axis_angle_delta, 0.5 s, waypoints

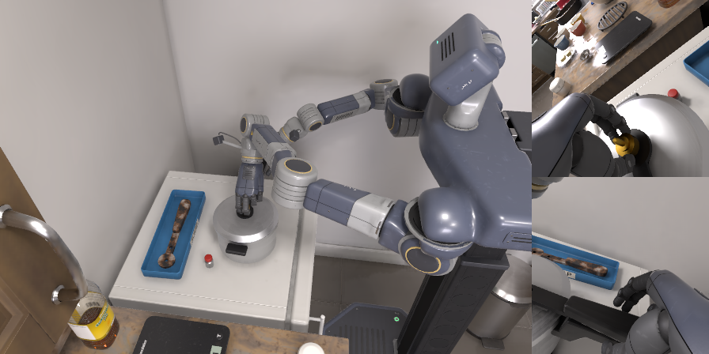R 502 -231 1004, 19 35 -92, 98 -11 17, 44, tips 15 17 125, 23 76 125, 7 76 125, -10 40 66, -21 39 60. L 513 -54 1017, 0 0 -100, 0 -100 0, 20, tips 14 -29 124, 24 -65 125, 5 -63 125, -10 -43 56, -22 -42 51. Base. Camera 312 736 1894, 13 -72 -68, -99 -15 -2

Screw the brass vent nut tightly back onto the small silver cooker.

right position: 0.0 0.0 0.0; thumb: 0.0 0.0 0.0; index: 0.0 0.0 0.1; middle: 0.0 0.0 0.0; ring: 0.0 0.0 0.0; little: 0.0 0.0 0.0
left position: 0.2 0.3 -0.1; rotation: -0.01 0.00 -1.00 56.7; gripper: 0.5; thumb: 0.2 -1.6 -0.5; index: -0.2 1.1 -0.3; middle: 0.0 0.3 -0.1; ring: 0.0 0.0 0.0; little: 0.1 0.1 0.0
base: 0.0 0.0 0.0
